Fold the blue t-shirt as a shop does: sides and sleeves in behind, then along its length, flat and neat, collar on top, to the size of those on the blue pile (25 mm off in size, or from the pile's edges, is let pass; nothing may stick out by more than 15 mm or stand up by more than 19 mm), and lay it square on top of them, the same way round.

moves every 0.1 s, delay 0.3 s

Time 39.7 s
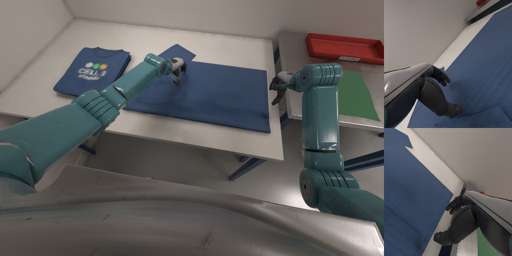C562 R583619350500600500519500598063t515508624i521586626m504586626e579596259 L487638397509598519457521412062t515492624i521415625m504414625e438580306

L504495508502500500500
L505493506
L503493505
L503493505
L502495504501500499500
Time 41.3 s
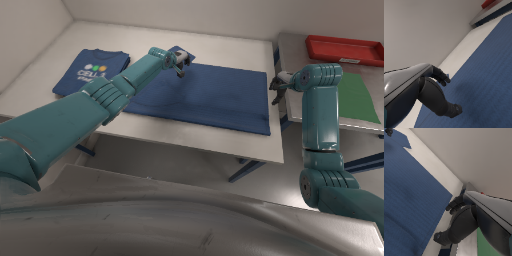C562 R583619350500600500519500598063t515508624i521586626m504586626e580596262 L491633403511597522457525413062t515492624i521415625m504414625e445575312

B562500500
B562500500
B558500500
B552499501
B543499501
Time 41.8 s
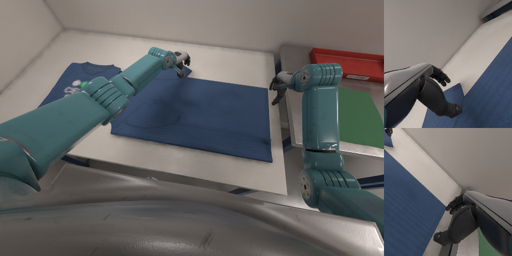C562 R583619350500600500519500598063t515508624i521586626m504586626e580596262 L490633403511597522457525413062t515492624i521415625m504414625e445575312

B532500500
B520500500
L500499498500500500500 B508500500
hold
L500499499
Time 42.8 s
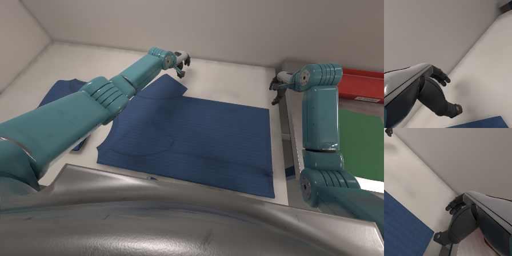C562 R583619350500600500519500598063t515508624i521586626m504586626e579596259 L491634403511597522457524413062t515492624i521415625m504414625e445575309

R500503499t500509500i500493500m500491500 L496501500499499500500t500491500i500508500m500508500
R500505498t500511500i500489499m500488499 L493501499498498501500t500493500m500508500
R500506498t500505500i500489499m500494499 L491501499497497501500t500490500i500506500m500503500
R500509498t500503500i500495500m500496500 L488502499496496501500t500499500i500502500m500501500
R500511497t500503500i500498500 L486502499496495501500t500497500i500504500m500505500
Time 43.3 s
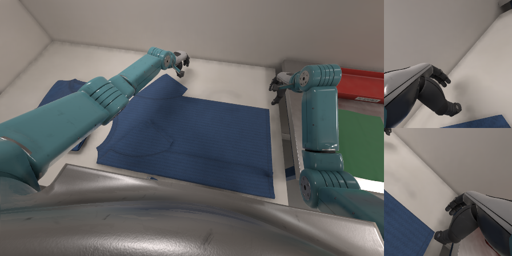C562 R583621350500600500519500598049t515515624i521580626m504578625e579597258 L489634403510597521458523412049t515485624i521421625m504421625e444575309

R500511496t500507499i500496500m500497500 L484502499496495502500t500493499i500507499m500504499
R500512496t500501500i500499500m500499500 L483502499495495502500t502478495i499515497m500508498
R500513496t500505500i500496500m500497500 L482502499495494502500t500501500i500501500m499500500
R500514496t500499500i500501500m500501500 L481502498495494502500t499506501i500496501m500500501
R500513496t500499500m500501500 L482503498495494501500
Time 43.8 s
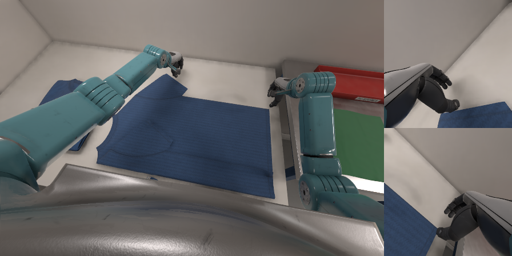C562 R583625348500600500519500598037t515521624i521572625m504573625e579598256 L482635402507599515465516408036t515478624i521428625m504425625e441575309

R501512496m500501500 L483503499495495501500
R501512497i500501500 L484502499495495502500
R500512497 L485501499496495502500
R499509497 L486502499496496501500
R500507497 L489502499497497501500
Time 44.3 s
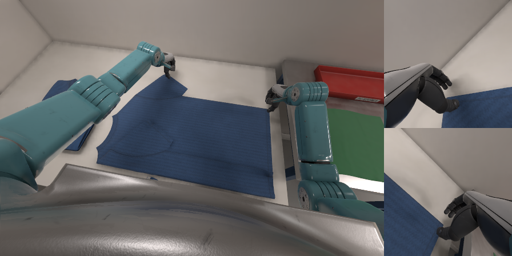C562 R583632346500600500519500598038t515521624i521573625m504574625e578600252 L472636401503600506474506404038t515480624i521427625m504426625e438574310

R500506498 L492501499498498501500
R500504499 L495501499498498501500
R500503500 L498502500
R500504500 L500503500
R500506500 L500505500
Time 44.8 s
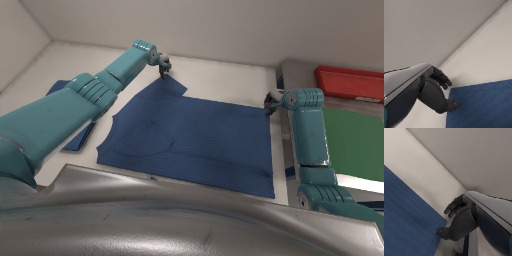C562 R583637345500600500519500598038t515520624i521573625m504573625e578601250 L466637401500600501480501402038t515480624i521427625m504426625e437573310

R500507500 L500507500
R500508500 L500508500
R500508500 L501508500
R500506500 L501506500
R500504500 L500504500
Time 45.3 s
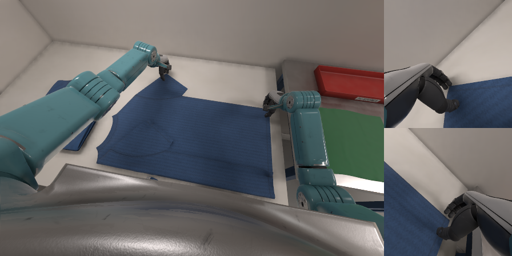C562 R583640345500600500519500598038t515520624i521573625m504573625e577601249 L466640401500600500481500402038t515480624i521427625m504426625e440572311

hold
hold
Lt500500501
Rt500504500i500496500m500495500 Lt500495500i500505500m500505500
hold
Ri500496500m500495500 Lt500495500i500505500m500505500
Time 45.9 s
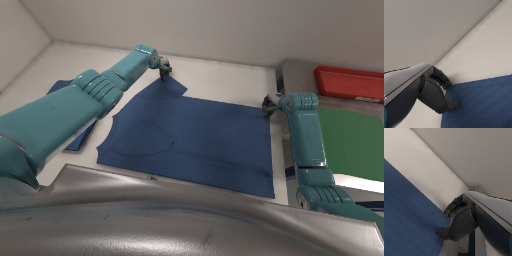C562 R583641345500600500519500598038t515520624i521573625m504573625e577601250 L466641401500600500481500402038t515480624i521427625m504426625e441571312

Rt500504500i500496500m500495500 Lt500496500i500505500m500505500
Ri500496500m500495500 Lt500496500i500505500m500505500
Rt500504500i500496500m500495500 Lt500495500i500505500m500505500
Rt500504500i500496500m500495500 Lt500495500i500505500m500505500
Rt500504500i500496500m500495500 Lt500495500i500505500m500505500
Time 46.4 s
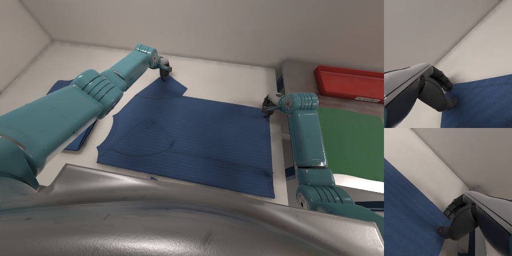C562 R583641345500600500519500598028t515523624i521567625m504566625e577601250 L466641401500600500481500402026t515476624i521434625m504434625e441571312

Rt500504500i500496500m500495500 Lt500494500i500505500m500505500
Rt500505500i500495500m500495500 Lt500494500i500505500m500505500
Rt500505500i500495500m500495500 Lt501494500i500505500m500505500
Rt500506500i500495500m500495500 Lt501493500i500505500m500505500
Rt500506500i500495500m500495500 Lt500493500i500506500m500505500
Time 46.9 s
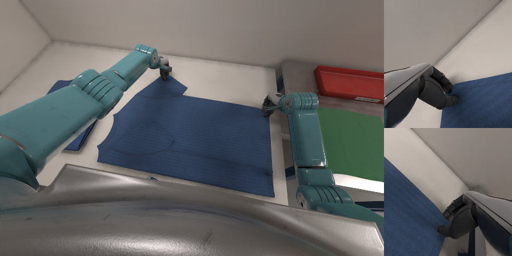C562 R583641345500600500519500598018t515527624i521561625m504558625e577601250 L466641401500600500481500402013t515470625i521442626m504441625e441571312

Rt500506500i500495500m500495500 Lt500493500i500506500m500505500
Rt500507500i500495500m500494500 Lt500492499i500506499m500505500
Rt500507500i500494500m500494500 Lt500491499i500506498m500506500
Rt500503499i500494499m500495499 Lt501490497i500506498m500502499
Rt500505499m500498499 Lt502475491i498515494m500506496
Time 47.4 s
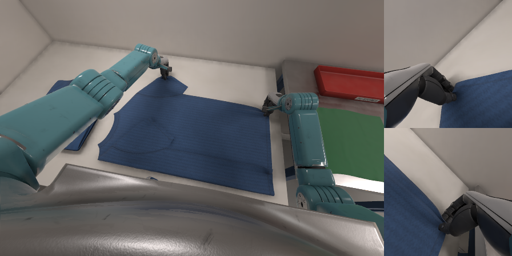C562 R583641345500600500519500598007t515531625i521555626m504552626e577601250 L466641401500600500481500402001t515464626i521448626m504448626e441571312

Rt502519494i499490496m500494496 Lt504463482i497524488m501511493
Rt503532488i498483492m501490494 Lt506458478i496528485m501513492
Rt505541480i497477487m501486492
hold
Li496526486
